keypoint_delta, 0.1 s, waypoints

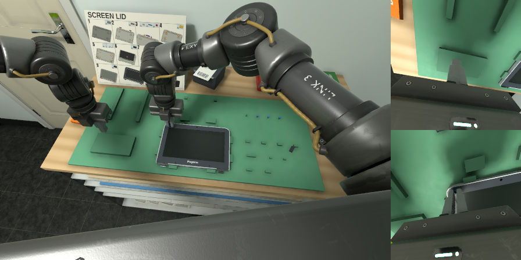R -98 588 403, 0 100 0, 99 0 -11, 6. L -329 550 354, 0 100 0, 99 0 -11, 0. Base. Head -7 58. Camera 633, 0 85 53, 100 0 0

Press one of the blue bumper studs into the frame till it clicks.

R500502500506500499494500501 L501500500 B500500500 E501500
